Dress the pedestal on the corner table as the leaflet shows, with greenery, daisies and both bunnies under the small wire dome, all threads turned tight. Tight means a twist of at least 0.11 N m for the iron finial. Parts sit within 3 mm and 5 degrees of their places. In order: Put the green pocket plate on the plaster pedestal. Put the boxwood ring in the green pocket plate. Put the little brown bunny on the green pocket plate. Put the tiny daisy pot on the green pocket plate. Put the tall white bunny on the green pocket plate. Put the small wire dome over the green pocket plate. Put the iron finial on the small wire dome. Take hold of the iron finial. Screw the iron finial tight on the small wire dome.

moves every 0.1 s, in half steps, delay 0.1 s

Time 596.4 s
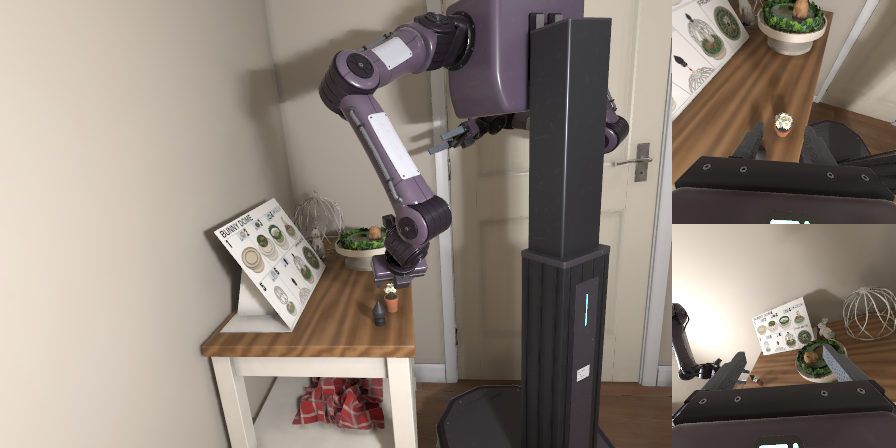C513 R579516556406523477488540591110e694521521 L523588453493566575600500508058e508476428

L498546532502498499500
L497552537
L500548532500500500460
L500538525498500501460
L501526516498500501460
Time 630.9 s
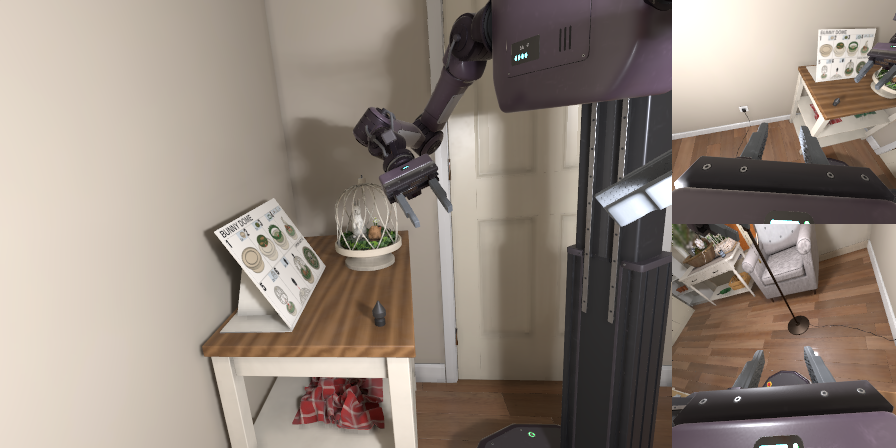C513 R540543417525564428405531495056e562506528 L561523334427557537545500589045e661423316

R464562544532492513500e442466496
R464562544532492513500e444466491
R464562544532492513500e453476484
R466562543530490515500e460484480
R466562543530490515500e465490476
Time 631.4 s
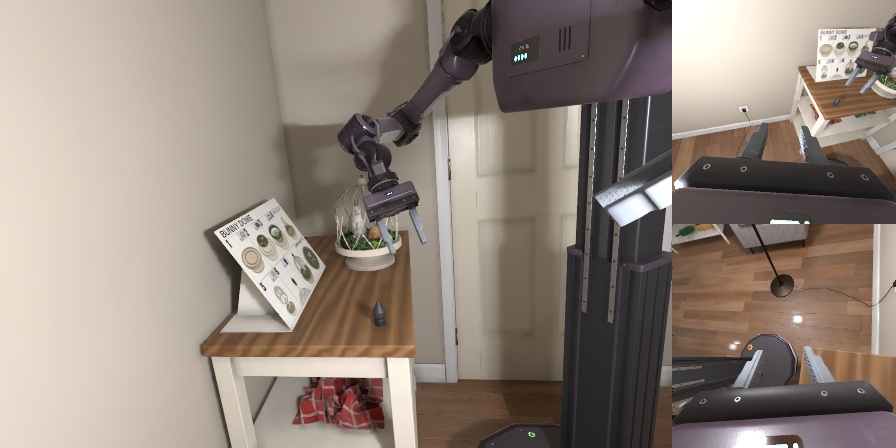C513 R529561428521585452402522495056e547498527 L561523334427557537545500589045e661423316

R464562544530492515500e473500471
R465562541530492515500
R468564538529492518500
R468564536529492518500
R470562535528492516500
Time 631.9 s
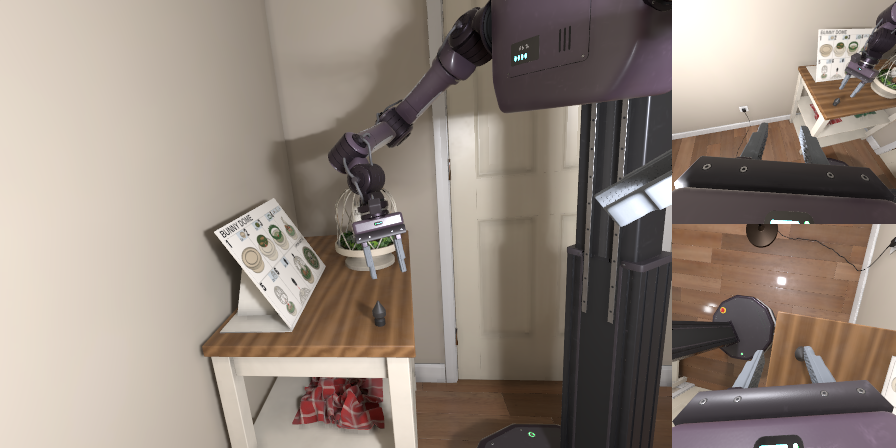C513 R519579440511598481401509491056e541498520 L561523334427557537545500589045e661423316

R478552528524492515500
R485538520516494511500
R493520511508498506500
hold
hold
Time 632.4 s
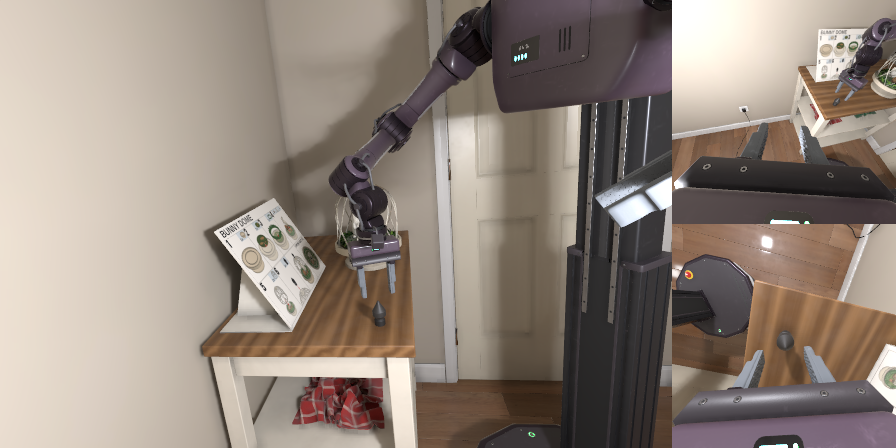C513 R513591446501600500401501486056e539501513 L561523334427557537545500589045e661423316

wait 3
R503500501
hold
R503500501
hold
hold
R498526501
R496552501
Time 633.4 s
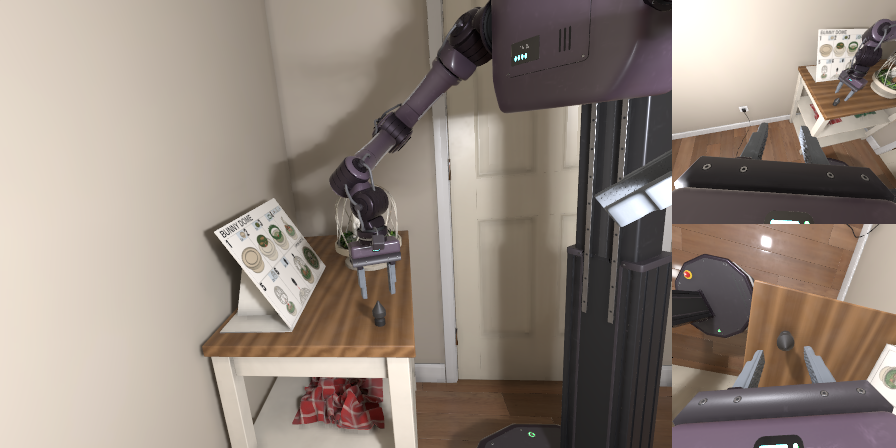C513 R513592446500600500401500486056e539501513 L561523334427557537545500589045e661423316

R499560503
R501554502499500503460
R501542502499500503460
R501528502500500500460
R501514502500500500500
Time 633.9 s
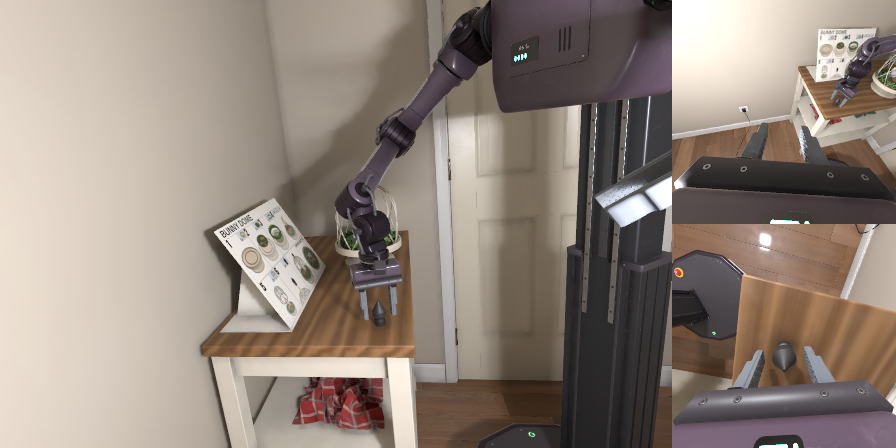C513 R513606446500600500401500486056e541505509 L561523334427557537545500589045e661423316

R501504502499500503460
R501498504500500500468
R501498504500500500500
hold
hold
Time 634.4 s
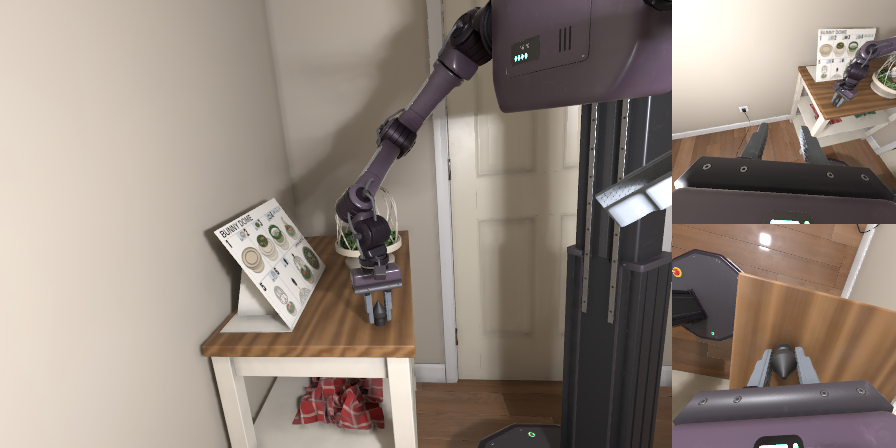C513 R513608446500600500401500486031e541505508 L561523334427557537545500589045e661423316

hold
hold
R501468516500502500500
R503436535500504500500
R501422554500504500500
R502420571499506498500
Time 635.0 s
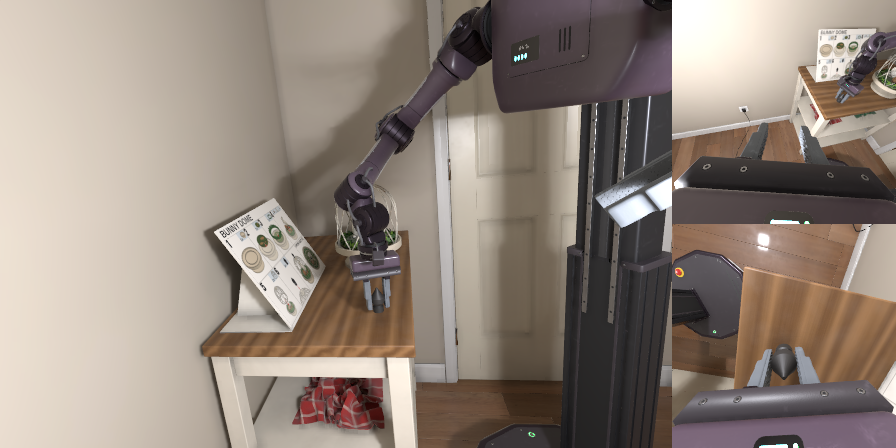C513 R513599450499600500401499488031e541502514 L561523334427557537545500589045e661423316

R503422579499508498500
R504424581500508500500
R504428583500508500500
R503430585500508500500
R503430585500506500500
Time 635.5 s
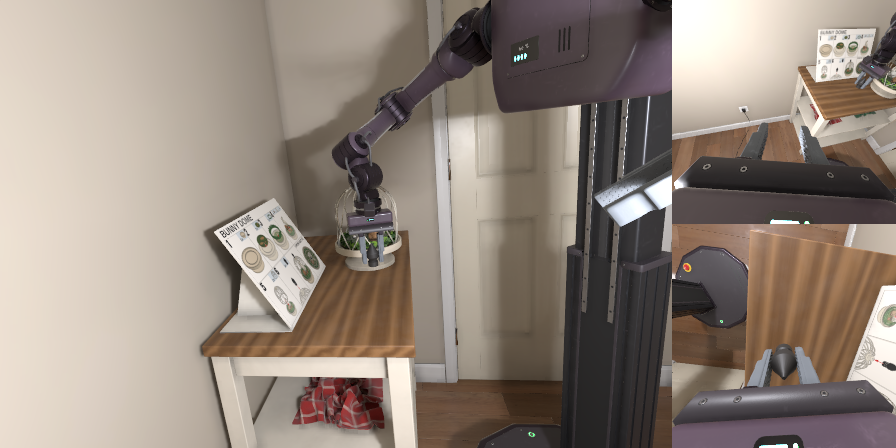C513 R514578473499600500400499495031e544486534 L561523335427557537545500589045e661423316

R503432585499506498500
R504434587499508498500
R504434587500508500500
R504436587500508500500
R502436590500508500500
